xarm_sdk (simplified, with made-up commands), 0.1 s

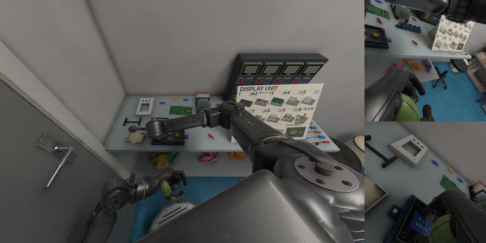R 498 -91 26, 2 -1 -100, 90 -43 2, 24, tips 15 20 124, 15 73 126, 6 44 67, -10 42 59, -22 41 54. L 174 -86 115, -68 -61 -40, -72 63 27, 10, tips 17 -29 106, 18 -65 108, 6 -43 74, -10 -40 66, -21 -39 60. Base. Head -25 49. Camera 92 -33 596, 59 -27 -76, -42 -91 0
right.set_servo_cartesian([497.8, -91.3, 25.8, 178.7, -0.2, 64.7])
right.set_gripper_position(209)
right.move_thumb(15.1, 19.6, 124.4)
right.move_index(15.3, 72.8, 125.6)
right.move_middle(6.5, 43.8, 67.0)
right.move_ring(-10.4, 42.0, 59.4)
right.move_little(-22.0, 40.6, 54.1)
left.set_servo_cartesian([173.8, -86.4, 115.5, 145.8, -60.9, -100.5])
left.set_gripper_position(87)
left.move_thumb(17.3, -29.2, 106.5)
left.move_index(17.5, -64.5, 107.9)
left.move_middle(6.2, -43.4, 74.3)
left.move_ring(-9.6, -40.4, 65.9)
left.move_little(-21.4, -39.3, 59.7)
base.move(0.0, 0.0, 0.0)
head.move(-25.0, 49.5)

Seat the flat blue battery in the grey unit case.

right.set_servo_cartesian([497.7, -91.1, 32.7, 178.7, -0.2, 64.7])
right.set_gripper_position(216)
right.move_thumb(15.2, 19.9, 124.4)
right.move_index(15.4, 73.0, 125.5)
right.move_middle(6.5, 43.8, 72.9)
right.move_ring(-10.4, 41.9, 63.4)
right.move_little(-21.0, 39.6, 58.1)
left.set_servo_cartesian([173.9, -86.3, 115.5, 145.8, -60.8, -100.4])
left.set_gripper_position(88)
left.move_thumb(17.3, -29.0, 106.6)
left.move_index(17.2, -64.5, 107.9)
left.move_middle(6.1, -43.5, 73.9)
left.move_ring(-9.6, -40.4, 66.0)
left.move_little(-21.5, -39.3, 59.9)
head.move(-24.9, 49.4)
